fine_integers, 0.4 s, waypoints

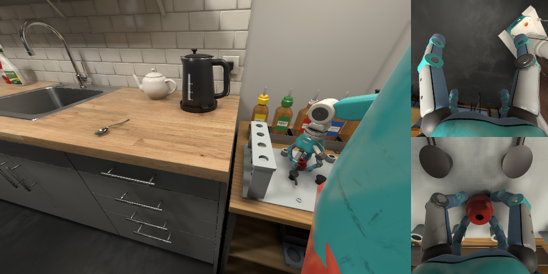R 155 -618 24, 0 0 -100, 96 -27 0, 52, tips 0 -34 123, 32 0 123, 0 32 122, -32 0 122. L 507 315 291, 0 0 -100, 0 -100 0, 126, tips 0 73 123, 73 0 123, 0 -73 123, -73 0 123. Base. Head -47 33. Camera 136 -65 415, 57 -61 -54, -73 -68 0
15549,-61832,2437,25015,18940,-8,5227,0,-3350,12296,3192,0,12265,0,3216,12244,-3230,0,12238,50669,31523,29059,31415,0,-21,12610,0,7271,12312,7280,0,12308,0,-7279,12309,-7280,0,12308,0,0,0,-8214,5751

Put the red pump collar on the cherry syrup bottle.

15563,-61789,2312,25005,18941,-21,4611,0,-3026,12361,2964,0,12338,0,2944,12328,-3072,0,12321,50677,31524,29054,31415,0,-15,12610,0,7273,12311,7282,0,12307,0,-7282,12307,-7282,0,12307,2,-6,2,-8210,5752
